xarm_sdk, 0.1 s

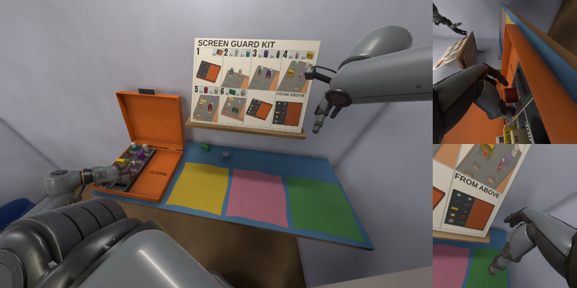R 629 4 377, 0 0 -100, 100 0 0, 96, tips 17 -13 122, 29 106 123, 6 107 125, -18 107 121. L 222 656 55, 71 31 -63, -52 84 -18, 34, tips 16 -11 124, 27 -81 125, 6 -44 74, -13 -40 66. Base. Head 35 42. Camera 119 48 628, 61 43 -67, 57 -82 0
right.set_servo_cartesian([628.7, 4.5, 377.0, 180.0, 0.0, 90.0])
right.set_gripper_position(850)
right.move_thumb(16.9, -12.7, 121.9)
right.move_index(29.1, 106.0, 123.5)
right.move_middle(5.6, 107.0, 124.6)
right.move_ring(-18.0, 106.8, 121.1)
left.set_servo_cartesian([222.3, 655.6, 54.7, -164.2, 48.9, -136.2])
left.set_gripper_position(305)
left.move_thumb(16.4, -11.3, 123.6)
left.move_index(26.6, -80.8, 125.1)
left.move_middle(5.6, -43.9, 73.7)
left.move_ring(-13.1, -40.0, 66.0)
base.move(0.0, 0.0, 0.0)
head.move(35.0, 42.0)

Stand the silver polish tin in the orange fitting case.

right.set_servo_cartesian([628.9, 4.3, 377.0, 180.0, 0.0, 90.0])
left.set_servo_cartesian([221.5, 655.1, 57.1, -164.2, 48.9, -136.1])
left.set_gripper_position(310)
left.move_thumb(16.9, -12.2, 123.6)
left.move_index(26.6, -81.0, 125.1)
left.move_middle(5.6, -43.9, 75.1)
left.move_ring(-13.1, -39.9, 66.6)
